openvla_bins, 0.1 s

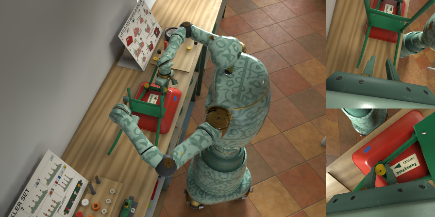R 8 -111 1865, 0 59 80, -60 64 -48, 27. L -155 69 1571, 13 22 97, 95 25 -18, 30. Base. Camera 2391, 0 -59 -80

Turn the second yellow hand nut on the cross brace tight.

128 128 129 128 154 164 0 128 128 128 128 128 128 71 128 128 128
